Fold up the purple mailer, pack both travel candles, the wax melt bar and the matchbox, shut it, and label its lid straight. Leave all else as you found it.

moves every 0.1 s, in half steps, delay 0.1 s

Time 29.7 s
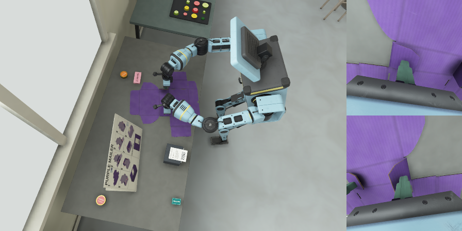C567 R518855456500600494495506600000e577797508 L520860408499599512494488599000e585803360

R514492578 L504472443484500499500
R530494581503500500500e515496595 L506484432486500498500
R543502585e522496604 L523490425492500499500
R546506583e530504599 L543494421
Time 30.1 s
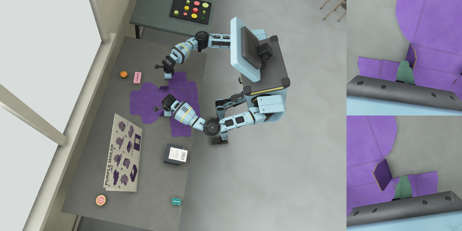C567 R521852472500600500495500600000e579795522 L521853395500600502495498600000e586798353

R550516578e536512590 L554504420
R550520575e541512583 L555508425
R550524575e542508578 L558516430
R548524572 L559522431
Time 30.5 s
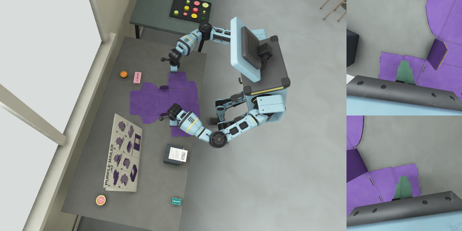C567 R532855490499600501495499600000e587797543 L531853378499600500495500600000e595799335

R541522559 L562526432
R529516541 L558524437
R515510521 L548522447
R505502507 L532516463e534494469
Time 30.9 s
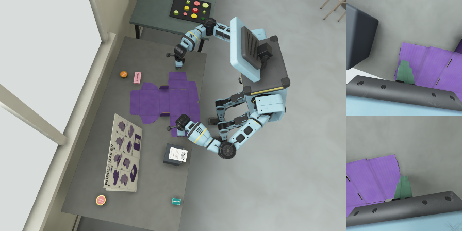C567 R541859503500600500495499600000e596798556 L544858363499600500494500600000e608801320

L516510481
hold
hold
L500500500
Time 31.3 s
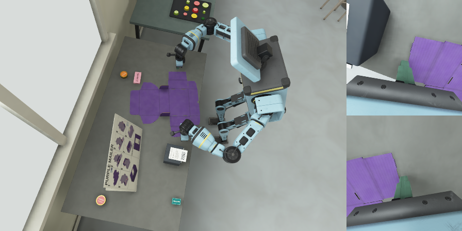C567 R541859503500600501495499600000e596798556 L549860358500600500495500600000e613801315

R500504500 L500502500
R500518497 L499516498
R502532496 L498532497
R502530496 L499532498
R500522497 L498522501
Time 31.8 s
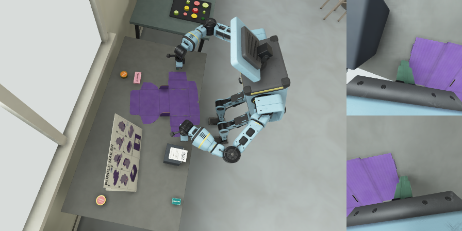C567 R541863503500600501495499600000e596800556 L549863358500600500494500600000e613802316

R500510497 L500510503
R501504494 L499504506
R500500493 L500504507
R500500493 L500502510
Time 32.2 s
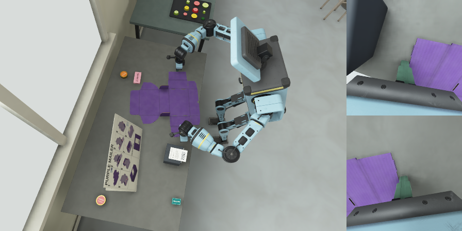C567 R542866502500600501495499600000e596801555 L548866358500600500494500600000e612803316

R499496496 L500498510
R500490500 L500492507
R500484497 L501486504
R501480494 L501480504
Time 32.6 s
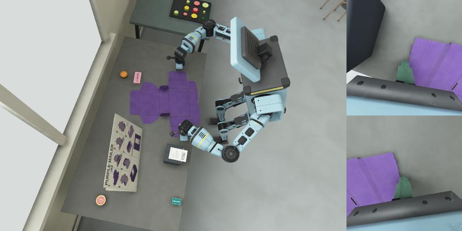C567 R542865502500600501495499600000e596801555 L548865359500600500494500600000e612803317

R500476493 L499476506
R500474490 L498472511
R501472487 L498470514
R502470482 L498470518
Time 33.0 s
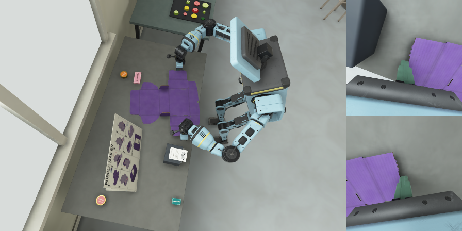C567 R542860501500600501495499600000e595799555 L548861359500600500494500600000e612802316

R501472477 L499472523
R500476473e490488490 L498474528
R501480470e489486488 L497478531
R503482469 L497482531
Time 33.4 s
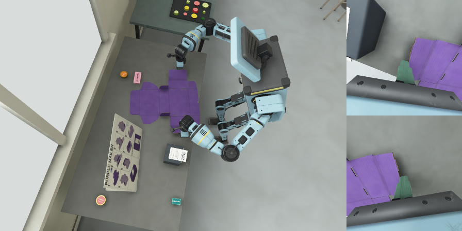C567 R542854498500600501495499600000e594797553 L548854363500600499494501600000e610800317

R503488466 L499488533
R503496469 L499496533
R501504484 L499504516
R499508508 L499508491
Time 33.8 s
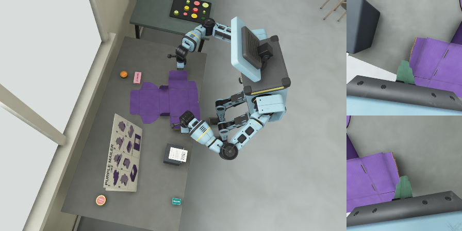C567 R542850492500600501495499600000e591795550 L548851368500600500494500600000e607799320

R497506534 L501506467
R501506546 L509504457
R526500533 L539496480e533490470
R551492510 L569490515e533490470
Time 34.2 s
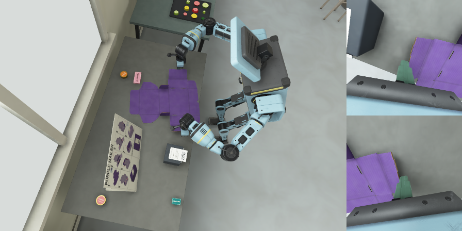C567 R542851498500600501495499600000e594795554 L549852363500600500494500600000e610799317

R560490492 L573492549e515498487
R559496480 L564500570
R555502474 L556504580
R555504471499500498500 L553506583
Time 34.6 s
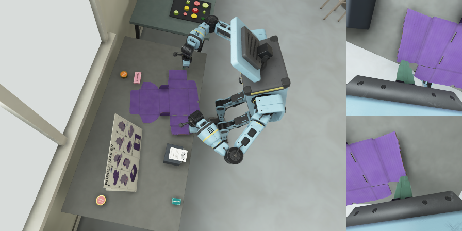C567 R554850497499600501495499600000e598795559 L563851371499600500495500600000e614799314

R556506468e500500500 L539512587500500500500
R550510467 L522518590
R535524463 L506526591
R520538462 L493530588
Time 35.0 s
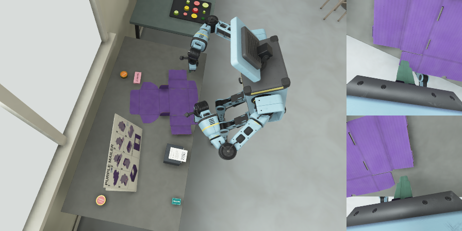C567 R565851490500600500495500600000e598796559 L572853390500600500495500600000e606804322

R507536468 L490526573e461518559
R498526477 L495516552e473508541
R499514488 L498508528
R500506497
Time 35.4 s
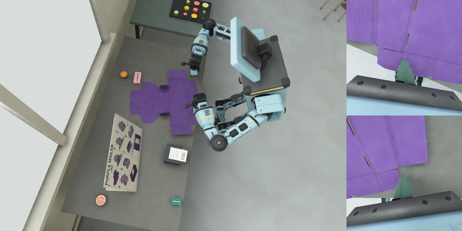C567 R568858483500600500495500600000e595801554 L571859406500600500494500600000e598808335

hold
hold
R497516502 L499518513
R496532505 L497536524
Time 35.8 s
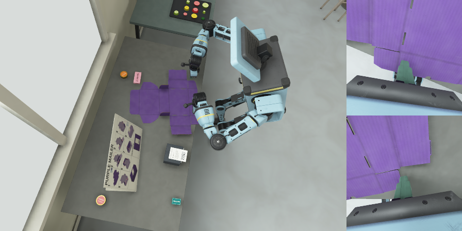C567 R568859483500600500495500600000e595801554 L571859408500600500494500600000e597808336

R498534504 L498536518
R500522500 L499524506
R501510494 L500514500
R501504492
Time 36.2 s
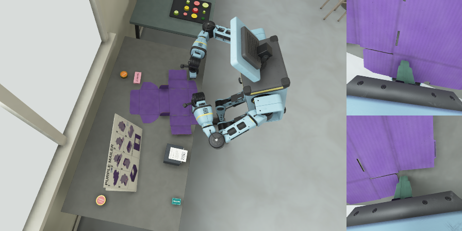C567 R567866483500600500495500600000e596804554 L571865411500600500495500600000e597812339

R499500491 L500510497
R499498491
R500494493
R500490493
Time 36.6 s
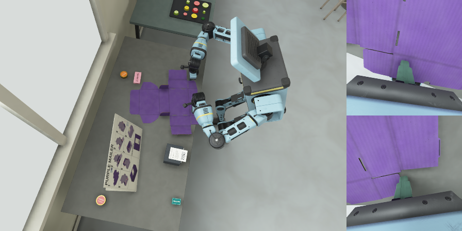C567 R567865482500600501495499600000e595805553 L571865411500600500495500600000e597812339

R500484493
R500480493
R500476490
R499474488
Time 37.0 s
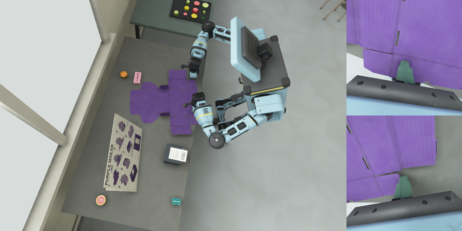C567 R567862481500600501495499600000e595803552 L571865411500600500495500600000e597812339

R500472486
R499472481
R501472477
R502476474e487486485
